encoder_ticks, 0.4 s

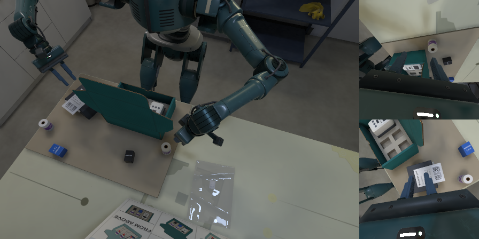R joints 83 74 -82 114 -74 66 -35, 433 -243 194, 17 48 -86, 95 -31 1, 26. L joints 70 55 -64 90 -82 94 101, 473 261 160, -11 -33 -94, 92 -38 2, 62. Torso joints 347. Base. Camera 743 356 810, -43 -17 -89, -36 93 -1
2998,2886,1110,3344,1200,2798,1649,26,2840,2671,1316,3075,1121,3112,3201,62,347,0,0,2048

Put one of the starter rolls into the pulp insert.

2997,2886,1109,3344,1198,2797,1650,26,2717,2748,1380,3155,1140,2918,3405,62,348,0,0,2048
